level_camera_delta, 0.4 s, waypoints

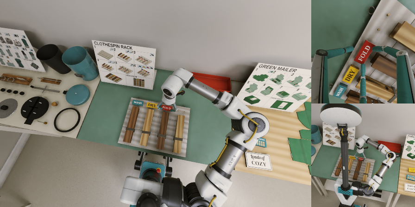R 75 763 269, 1 100 2, -19 2 -98, 63, tips 0 -38 199, 32 19 199, -33 19 200. Base. Camera 1634, 0 93 36, 100 0 0

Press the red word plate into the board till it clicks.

R504514515498500501499t500500500i500500500m501500500 B500500500
